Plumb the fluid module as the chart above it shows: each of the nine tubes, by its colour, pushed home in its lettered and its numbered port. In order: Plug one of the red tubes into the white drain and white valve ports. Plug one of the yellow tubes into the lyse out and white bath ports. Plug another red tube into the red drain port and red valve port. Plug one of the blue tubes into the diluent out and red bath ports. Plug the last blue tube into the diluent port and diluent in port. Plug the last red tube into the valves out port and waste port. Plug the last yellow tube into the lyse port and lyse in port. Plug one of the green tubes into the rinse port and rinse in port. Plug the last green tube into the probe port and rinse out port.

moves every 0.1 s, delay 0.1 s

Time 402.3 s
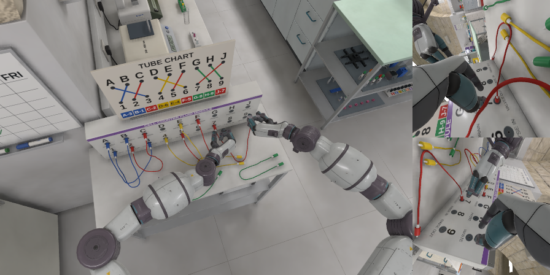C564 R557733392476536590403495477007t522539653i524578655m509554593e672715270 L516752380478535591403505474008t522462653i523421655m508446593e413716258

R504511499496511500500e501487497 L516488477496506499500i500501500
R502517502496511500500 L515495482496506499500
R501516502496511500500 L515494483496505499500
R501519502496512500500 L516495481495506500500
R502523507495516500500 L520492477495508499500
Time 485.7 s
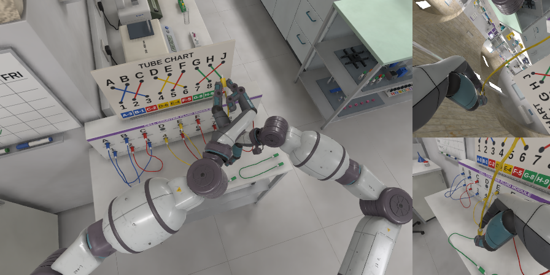C564 R519730340471587461425504566009t522537653i524578655m509555592e650708288 L512629352471483594404505472000t521457653i524429655m509444578e409670239

Rt500504500i501494500
Rt500504500i501494500
Rt499504500i500494500
Rt499500500i500498500
Rt500504499i500495498m500500499
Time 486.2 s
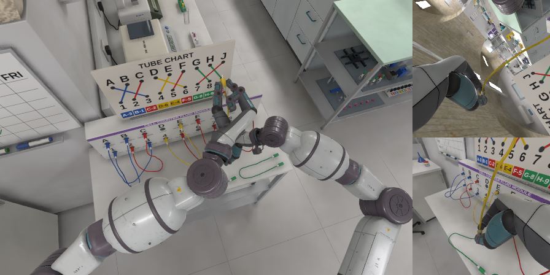C564 R518730340471587461425505566003t521540654i524571656m509555592e650708288 L512629352471483594404505471000t521457653i524429655m509444578e409670239

Rt501508497i501492496m500500496
Rt502511496i502490496
Rm500500496
Rt502511497m500500496
Ri501490497m500500496
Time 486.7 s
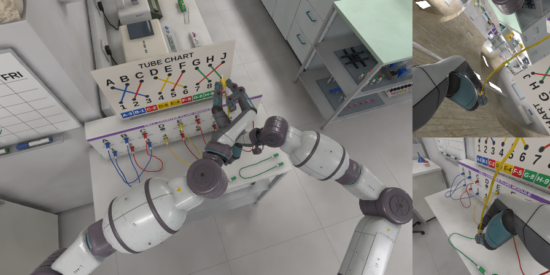C564 R518730340471587461425505566001t521541652i525570655m509555587e650708288 L512629352471483594404505471000t521457653i524429655m509444578e409670239

R500500500501499500500t502512497i502488496m500500496 L498502499t502486496i502514495
R502500500505497499500t502515496i502485495m500500496 L491511494498500499500t503485496i503515495
R504499500510495499500m500500496 L483522487496501499500
R506498499514493498500m500500496 L474532481493501498500t502485495
R507498498517492497500m500501497 L468538477492500498500i502516494e468514473
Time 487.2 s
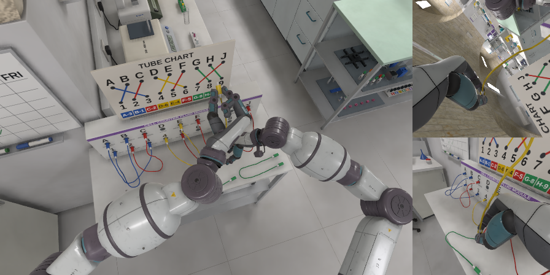C564 R520730341473591468422499563000t521542653i524570655m509555581e650708288 L508635349472486595404505472000t522457653i525428655m509444578e405673237

R507499499519491497500e509497493 L467541476491500497500e468514470
R508501500519491497500e510497493 L468542477491500497500e469516470
R507500503520490497500 L469543483490501497500
R504500507521489496500 L470545490490501497500
R500501512523488496500 L472547501489500497500
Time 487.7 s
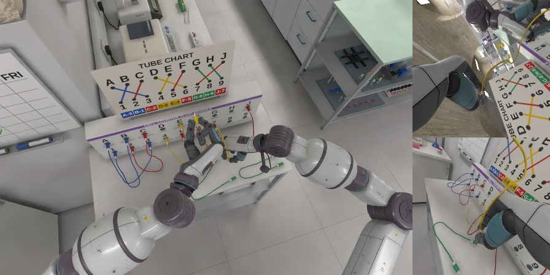C564 R524730342482598497413485547001t521542653i524570655m509556579e655707285 L491657338472502596404506472000t522457653i524429655m509444578e389681223

R498503517524488496500 L475548510489500497500e486517488
R497506519524488497500 L477550514489500497500e489516491
R497509519523489497500 L479551513490501497500e490517492
R497511518523489496500 L478551512490500497500e490517492
R497511517523489496500 L477552512491500497500
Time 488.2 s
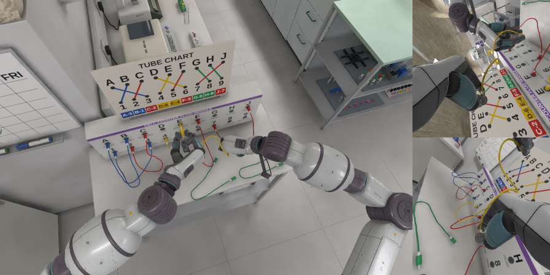C564 R523733354486592537404478517001t521542653i524570655m509556579e655710284 L478686344474522594404505472000t521457653i524429655m509444578e381693216

R497512517523488497500e504508498 L477552513491500497500
R498512518523488497500 L478553513490501498500
R498511519523489497500 L479551513490501497500
R498512519523489497500 L478551512490501497500e495511495
R498513519523489497500 L477552512490500497500e496509496
